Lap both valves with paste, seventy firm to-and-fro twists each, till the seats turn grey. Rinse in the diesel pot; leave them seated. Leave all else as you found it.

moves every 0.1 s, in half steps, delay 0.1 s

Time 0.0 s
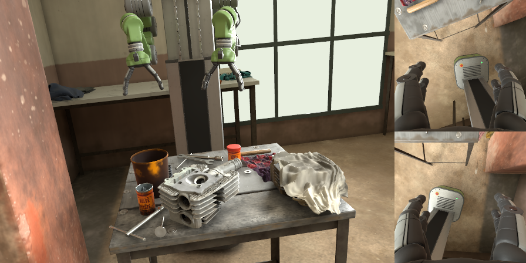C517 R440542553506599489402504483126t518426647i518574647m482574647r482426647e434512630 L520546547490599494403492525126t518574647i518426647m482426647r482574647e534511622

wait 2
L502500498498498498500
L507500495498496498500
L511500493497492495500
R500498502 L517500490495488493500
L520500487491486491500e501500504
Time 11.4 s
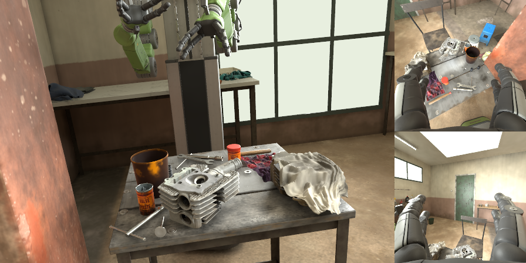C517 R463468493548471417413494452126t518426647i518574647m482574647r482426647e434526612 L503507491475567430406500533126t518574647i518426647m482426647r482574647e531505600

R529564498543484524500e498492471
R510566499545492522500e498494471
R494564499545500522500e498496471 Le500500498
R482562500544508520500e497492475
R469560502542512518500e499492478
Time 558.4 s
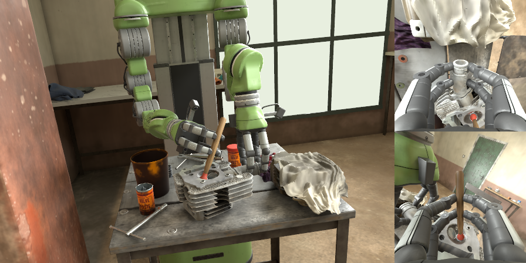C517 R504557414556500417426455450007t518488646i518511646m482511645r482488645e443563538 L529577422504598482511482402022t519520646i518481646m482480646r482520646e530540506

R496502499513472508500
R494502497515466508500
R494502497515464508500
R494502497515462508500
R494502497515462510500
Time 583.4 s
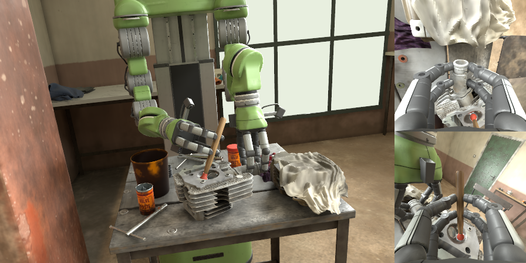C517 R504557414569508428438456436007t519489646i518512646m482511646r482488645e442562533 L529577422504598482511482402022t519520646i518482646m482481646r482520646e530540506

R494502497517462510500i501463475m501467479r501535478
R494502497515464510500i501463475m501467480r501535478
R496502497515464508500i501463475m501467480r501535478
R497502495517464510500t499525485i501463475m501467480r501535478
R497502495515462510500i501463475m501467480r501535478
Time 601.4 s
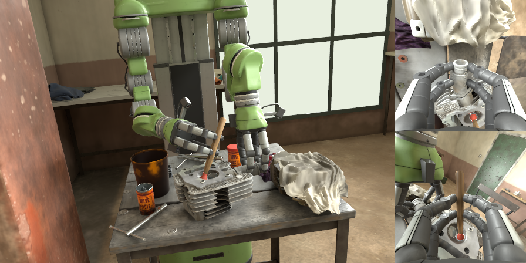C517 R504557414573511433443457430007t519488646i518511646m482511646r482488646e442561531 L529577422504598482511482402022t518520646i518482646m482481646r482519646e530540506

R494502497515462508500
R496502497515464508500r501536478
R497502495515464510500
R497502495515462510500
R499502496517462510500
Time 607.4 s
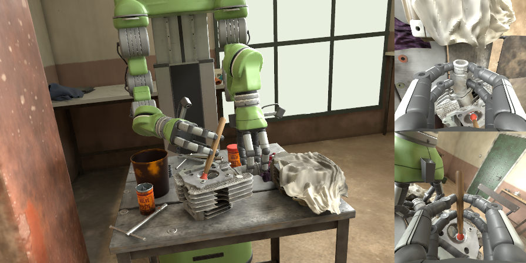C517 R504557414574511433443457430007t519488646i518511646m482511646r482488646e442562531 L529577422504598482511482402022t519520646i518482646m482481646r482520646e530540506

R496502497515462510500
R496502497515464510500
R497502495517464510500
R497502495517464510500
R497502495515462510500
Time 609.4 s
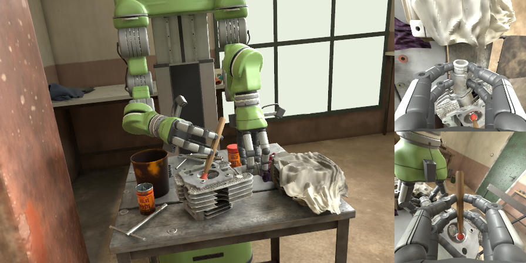C517 R504557414578514438448458425007t518488646i518511646m482511646r482488646e442560528 L529577422504598483511482402022t519520646i518482646m482481646r482519646e530540506

R501506504485538492500e506512547
R501506504485532492500
R500506502496508499500
R496504499507482505500
R494502497513468508500
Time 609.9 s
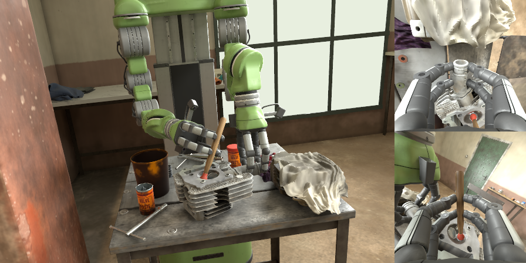C517 R504557414559502420429455446007t518488646i518511646m482511646r482488645e443563537 L529577422504598482511482402022t519520646i518482646m482481646r482519646e530540506

R494502497515464508500
R494502497515462510500
R496502497515462510500
R496502497515464510500
R497502495515464510500
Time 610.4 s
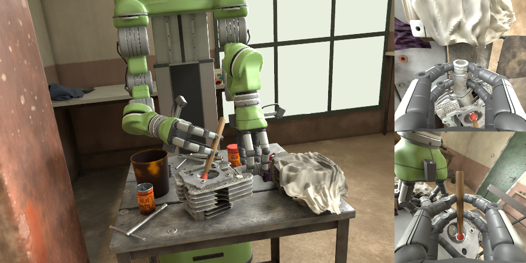C517 R504557414582516445455459421007t518488646i518512646m482511646r482488645e441558524 L529577422504598482511482402022t519520646i518482646m482481646r482519646e530540506

R497502495515462510500
R497502495515462510500
R497502495515464510500
R497502495515464510500
R497502495515462510500
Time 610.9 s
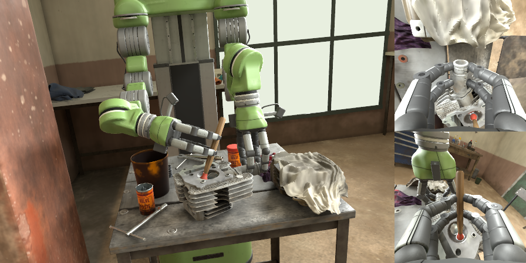C517 R504557414593529477487468406007t518488646i518511646m482511646r482488646e440546505 L529577422504598482511482402022t519520646i518482646m482481646r482519646e530540506

R498502498513468510500
R498504502503494505500
R499506506492520497500
R499506508485532494500
R499506508485536492500
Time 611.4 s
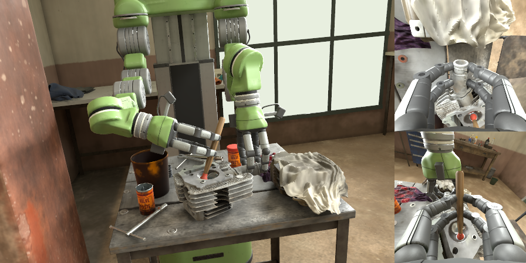C517 R504557413594533491500474404007t518488646i518511646m482511646r482488645e440539496 L529577422504598482511482402022t519520646i518482646m482481646r482520646e530540506

R501506506485536492500
R501506506485536492500
R501506506485538492500
R501506506485538492500
R501506506485536492500
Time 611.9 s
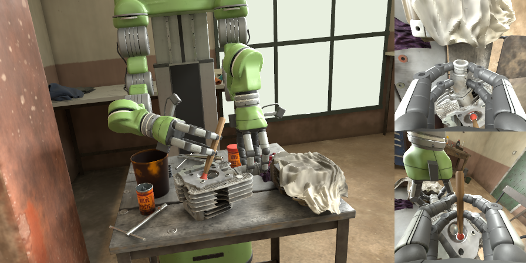C517 R504557414587522456466463414007t518488646i518511646m482511646r482488645e441554517 L529577422504598483511482402022t519520646i518482646m482481646r482519646e530540506

R503506505485536492500
R503506505483538492500
R501506504483538492500
R501506504485538492500
R501506504485534492500
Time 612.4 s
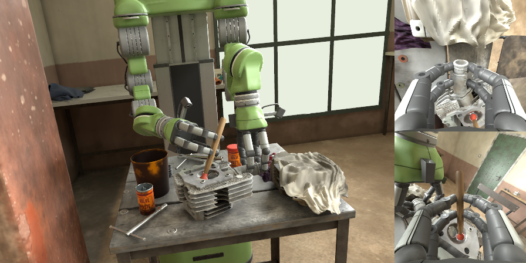C517 R504557414569508428437456436007t518488646i518511646m482511646r482488645e442562534 L529577422504598482511482402022t519520646i518482646m482481646r482520646e530540506

R501506504491522495500
hold
hold
hold
R498504500505486505500
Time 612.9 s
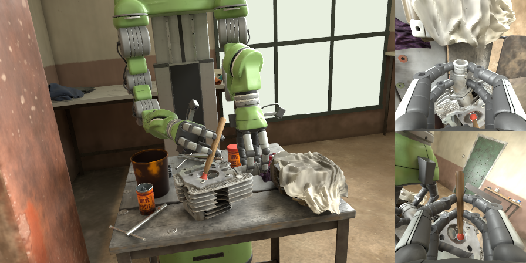C517 R504557414556500417426455450007t518488646i518511646m482511646r482488645e443563539 L529577422504598482511482402022t519520646i518482646m482481646r482519646e530540506

R496502497511470508500
R494502497515464508500 Lt499486495i501519493m501518493r501481493
R494502497515464508500
R494502497515464510500
R496502497515464510500
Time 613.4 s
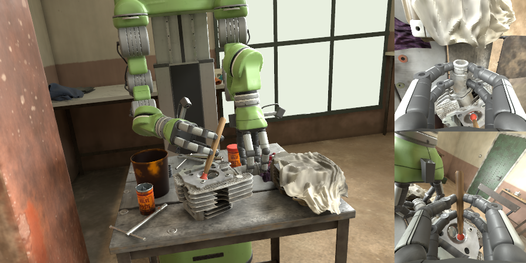C517 R504557414574511433443457430007t518488646i518511646m482511646r482488645e442561531 L529577422504598482511482402022t518520646i518482646m482481646r482519646e530540506

R496502497515464510500
R496502497515462510500 Lt500487495i501518493m501518493r501482493
R497502495515462510500
R497502495515464510500
R497502495515464510500
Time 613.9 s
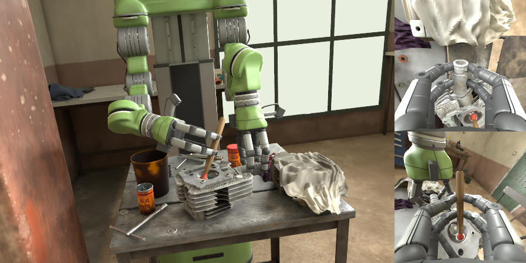C517 R504557414589523460470463412007t518488646i518512646m482511646r482488646e440552513 L529577422504598482511482402022t518520646i518482646m482481646r482520646e530540506

R497502495515462510500
R499502496515462510500
R498502498513468510500
R498504502503494505500
R499506506492520497500
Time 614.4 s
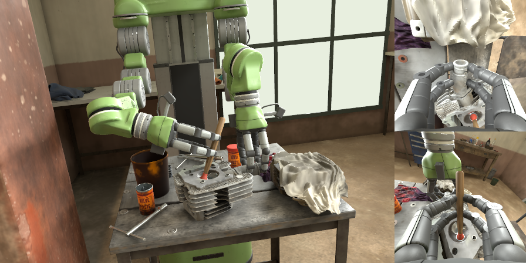C517 R504557413594534498506476403007t518488646i518511646m482511646r482488646e440535492 L529577422504598482511482402022t518520646i518482646m482481646r482520646e530540506

R499506508485532494500
R499506508485536492500
R501506506485536492500
R501506506485536492500
R501506506485538492500
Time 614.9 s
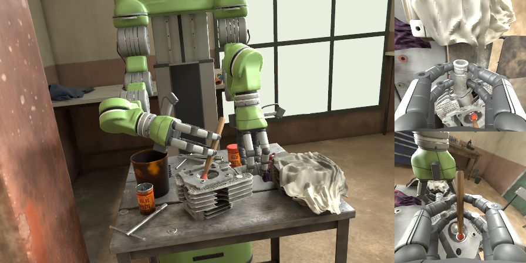C517 R504557414591527470480466408007t518488646i518511646m482511646r482488645e440549509 L529577422504598482511482402022t518520646i518482646m482481646r482520646e530540506

R501506506485538492500
R501506506485536492500
R503506505483536492500
R503506505483538492500
R501506504485538492500
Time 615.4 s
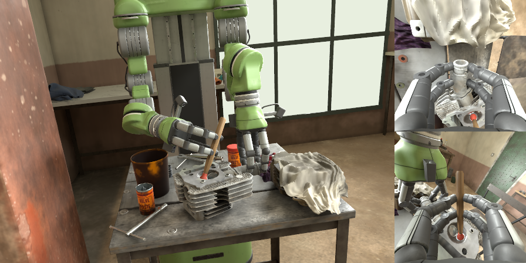C517 R504557414578514439449458425007t518488646i518511646m482511646r482488645e442559528 L529577422504598482511482402022t518520646i518482646m482481646r482520646e530540506

R501506504485538492500
R501506504487532492500
R500504502496508497500
R496502499507480505500
R494502497513466508500
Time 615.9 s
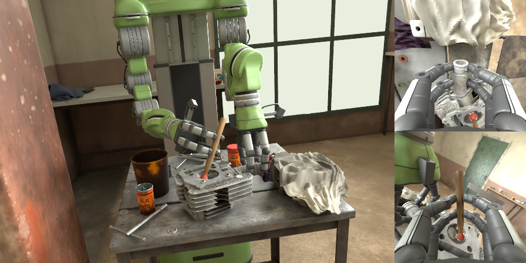C517 R504557414560503420429455445007t518488646i518511646m482511646r482488645e443563537 L529577422504598482511482402022t518520646i518482646m482481646r482520646e530540506

R494502497515464508500
R496502497515464510500
R496502497515464510500
R496502497515462510500
R497502495515462510500
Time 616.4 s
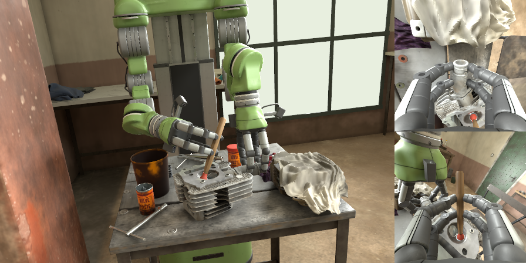C517 R504557414581517444454459421007t518488646i518511646m482511646r482488645e441558524 L529577422504598482511482402022t518520646i518482646m482481646r482520646e530540506

R497502495515464510500
R497502495515464510500
R497502495515462510500
R497502495515462510500
R499502496515464510500
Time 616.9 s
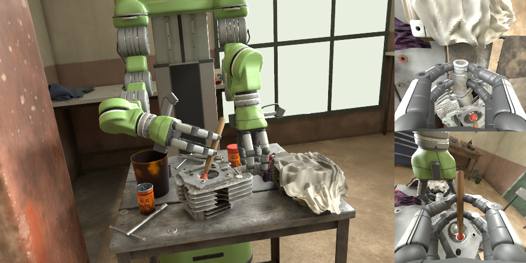C517 R504557414593529478487469406007t518488646i518511646m482511646r482488646e440546504 L529577422504598482511482402022t518520646i518482646m482481646r482520646e530540506

R498502498513468508500
R498504502502494502500
R499504504490520497500
R499506508487532494500
R501506508485536494500
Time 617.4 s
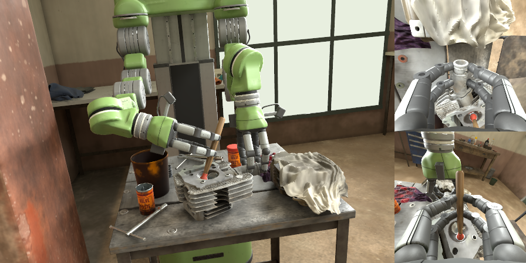C517 R504557413594532490499473404007t518488646i518512646m482511646r482488646e440539497 L529577422504598482511482402022t518520646i518482646m482481646r482520646e530540506

R501506506485536492500
R501506506485536492500
R501506506485538492500
R501506506485538492500
R501506506485536492500
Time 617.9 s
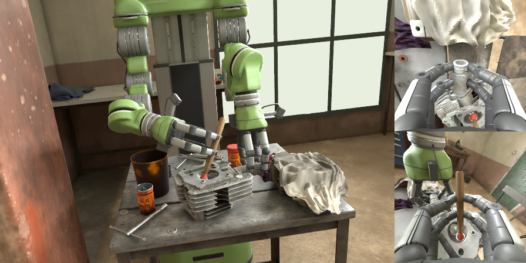C517 R504557414587522456466462414007t518488646i518511646m482511646r482488645e441554517 L529577422504598482511482402022t518520646i518482646m482481646r482520646e530540506

R503506505483536492500
R503506505483538492500
R501506504485538492500
R501506504485538492500
R501506504485534492500
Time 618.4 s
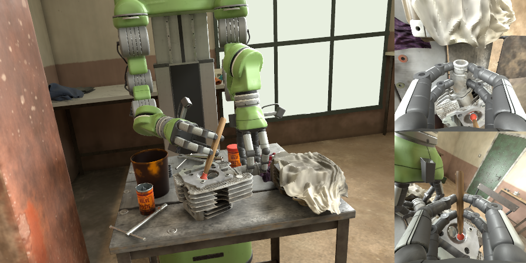C517 R504557414571509430440456433007t518488646i518511646m482511646r482488645e442562534 L529577422504598482511482402022t518520646i518482646m482481646r482520646e530540506

R501506504491522495500t501524487i500464476m500466478
hold
hold
hold
R498502500505486505500
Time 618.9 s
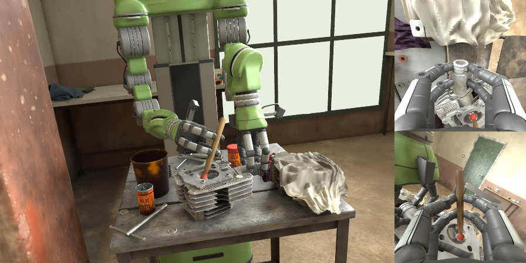C517 R504557414556500417426455450007t519488646i518511646m482511646r482488645e443563539 L529577422504598482511482402022t518520646i518482646m482481646r482520646e530540506

R496502499511470508500
R494502497515464508500
R494502497515464508500
R496502497515464510500
R496502497515464510500
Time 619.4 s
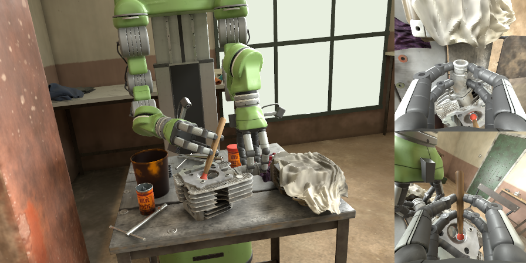C517 R504557414571509431440456433007t519488646i518511646m482511646r482488645e442561531 L529577422504598482511482402022t518520646i518482646m482481646r482520646e530540506

R496502497517462510500
R496502497517462508500
R496502497515464508500
R497502495515464510500
R497502495515462510500
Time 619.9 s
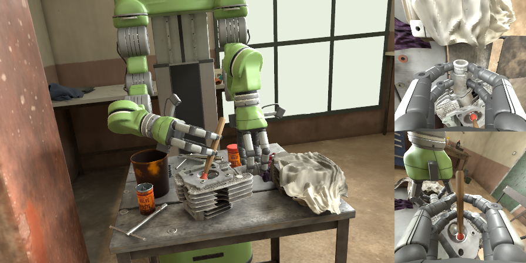C517 R504557414590524463473464411007t519488646i518512646m482511646r482488645e440552513 L529577422504598482511482402022t518520646i518482646m482481646r482519646e530540506

R497502495515462510500
R499502496515464510500
R498502498513468510500e502420424 Le500502498
R498504502503494505500
R499504506492520497500 Lt501487495i499518493m499518494r499482494
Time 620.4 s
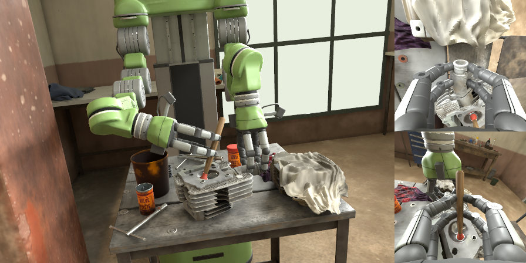C517 R504557413594534498506476403007t519488646i518512646m482511645r482488646e440535492 L529577422505598482511482402022t518520646i518482646m482481646r482520646e530540506

R499506508487534494500 Li499518493m499518494r499482494
R499506508485536492500 Li499518493m499518494r499482494
R501506508485536492500 Li499518493m499518493r499482493
R501506506485536492500 Li499518493m499517493r499482493
R501506506485536492500 Li499518493m499517493r499482493
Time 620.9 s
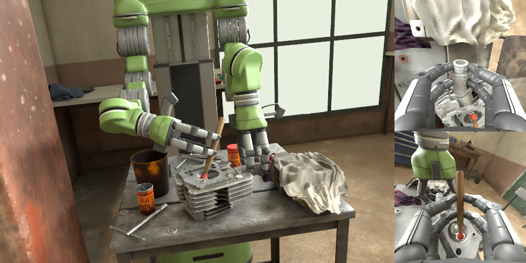C517 R504557414591527470479466408007t519488646i518512646m482511646r482488645e440548509 L529577422504598483510482402022t519520646i518482646m482481646r482520646e530540506

R501506506485538492500 Li499517493m499517493r499483493
R503506506485538492500 Li499517493m499517494r499483493
R503506505485536492500 Li499517493m499517494r499483493
R501506504485536492500 Li499518493m499517494r499482493
R503506505485538492500 Li499518493m499517493r499482493
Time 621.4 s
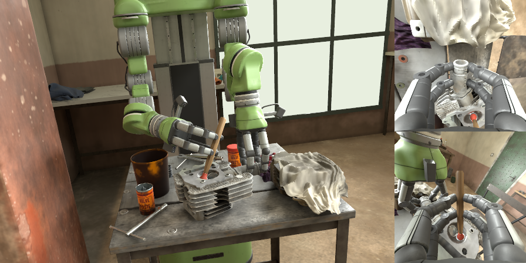C517 R504557414578514438449458425007t519488646i518511646m482511645r482488645e442558528 L529577422504598483510482402022t519520646i518482646m482481646r482520646e530540506

R503506505485538492500 Li499518493m499518493r499482493
R501506504487532492500 Li499518493m499517493r499482493
R500504502496508497500 Li499518493m499517494r499482493
R496502499507482505500
R494502497513468508500
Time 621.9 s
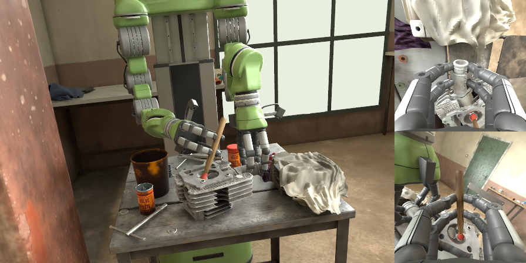C517 R504558414559502420429455446007t519488646i518511646m482511646r482488645e443562537 L529577422504598482510482402022t519520646i518482646m482481646r482520646e530540506

R494502497515464508500
R494502497515462508500
R496502497515464508500
R496502497515464510500
R496502497515462510500
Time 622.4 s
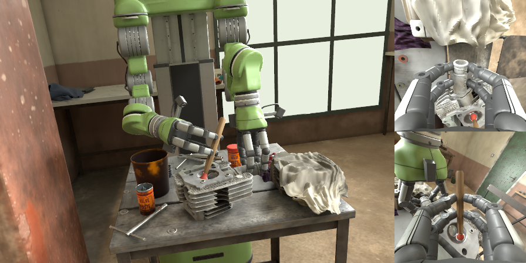C517 R504557414581516444454459421007t519488646i518511646m482511645r482488645e441557524 L529577422504598482510482402022t519520646i518482646m482481646r482520646e530540506

R497502495515462510500
R497502495515464510500
R497502495517464510500
R497502495517464510500
R499502496515462510500
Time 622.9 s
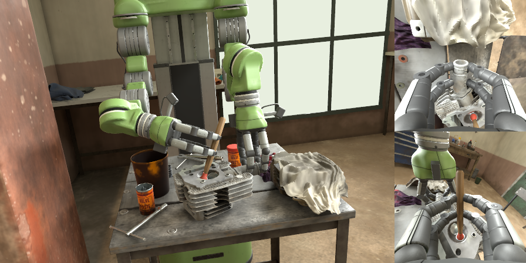C517 R504557414593529477487469406007t519488646i518511646m482511645r482488646e440545505 L529577422504598482511482402022t519520646i518482646m482481646r482520646e530540506

R498502498513468508500
R498504502502494502500
R499504506490520497500
R499506508487532494500t499524487i501464476m501466479r501537476
R499506508487536494500
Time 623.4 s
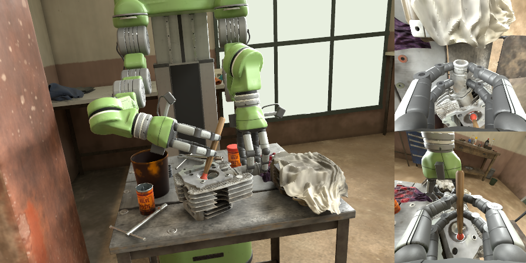C517 R504557413594532490499473404007t519488646i518512646m482511645r482488645e440538497 L529577422504598483510482402022t519520646i518482646m482481646r482520646e530540506

R501506506485536492500
R501506506485536492500
R501506506485538492500
R501506506485538492500
R501506506485536492500
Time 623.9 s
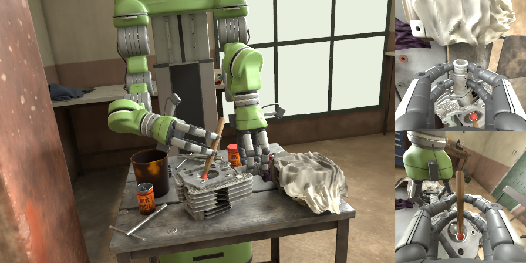C517 R504557414587522456466462414007t518488646i518512646m482511646r482488645e441553517 L529577422504598483510482402022t519520646i518482646m482481646r482520646e530540506

R503506505485536492500
R503506505485538492500
R503506505483538492500
R501506504483538492500
R501506504485536492500
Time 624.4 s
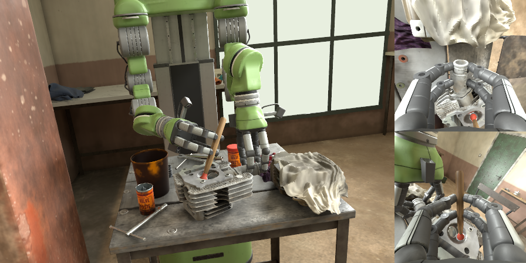C517 R504557414569508428438456436007t518488646i518511646m482511646r482488645e442560534 L529577422504598483510482402022t519520646i518482646m482481646r482520646e530540506

R501506504491522495500
R500504502
hold
hold
R498502500506486503500
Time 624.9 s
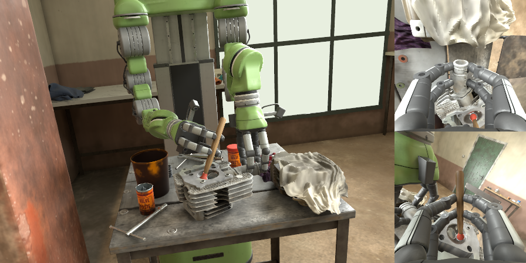C517 R504557414556500417426455450007t518488646i518511646m482511646r482488645e443562539 L529577422504598482510482402022t519520646i518482646m482481646r482520646e530540506

R496502499513470508500
R494502497515464510500
R494502497515464508500
R494502497515464508500
R496502497515464510500
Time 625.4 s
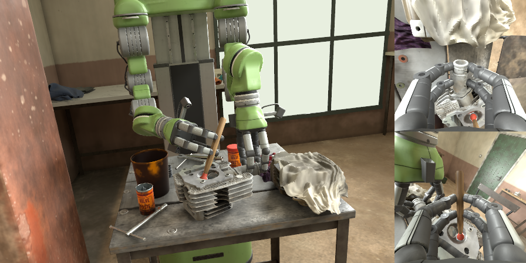C517 R504557414574511433443457430007t518488646i518511646m482511646r482488645e442560531 L529577422504598482511482402022t519520646i518482646m482481646r482520646e530540506

R496502497515464510500
R497502495515462510500
R497502495515462510500
R497502495515464510500
R497502495515464510500
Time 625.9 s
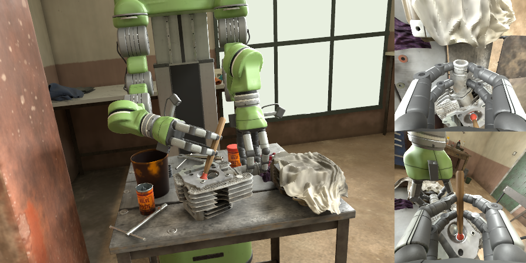C517 R504557414590524464473464411007t518488646i518512646m482511646r482488646e440551513 L529577422504598482511482402022t519520646i518482646m482481646r482520646e530540506

R497502495515462510500
R497502495515462510500
R499502496513468510500
R498504500503494505500
R499506506492520497500
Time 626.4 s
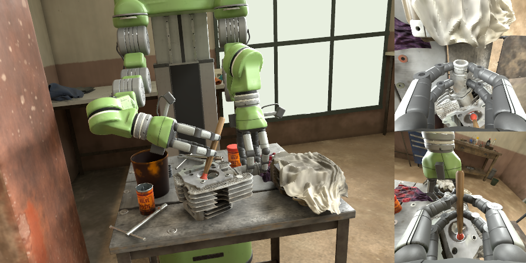C517 R504557413594533495504475403007t518488646i518512646m482511646r482488646e440534492 L529577422504598482511482402022t519520646i518482646m482481646r482520646e530540506

R499506510485534494500
R499506508485536492500
R501506506485536492500
R501506506485536492500
R501506506485538492500
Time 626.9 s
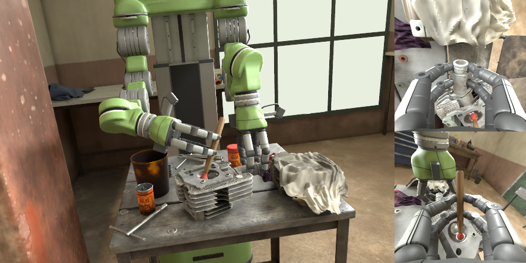C517 R504557414591527470480466408007t518488646i518512646m482511646r482488645e440548509 L528577422504598483511482402022t519520646i518482646m482481646r482520646e530540506

R501506506485538492500i501464476m501466478r501537475
R501506506485536492500
R503506506485536492500
R503506505485538492500
R503506505483538492500
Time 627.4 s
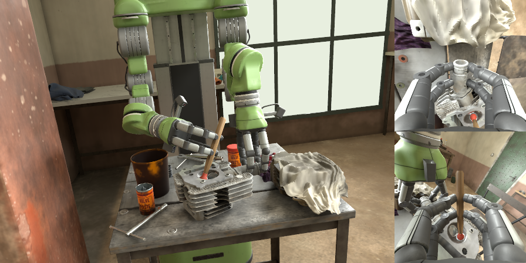C517 R504557414578514438448458425007t518488646i518512646m482511646r482488645e442558528 L529577422504598483511482402022t519520646i518482646m482481646r482520646e530540506

R501506504483538492500
R501506504487532492500
R500504502498508498500
R496502499507480505500
R494502497513466508500
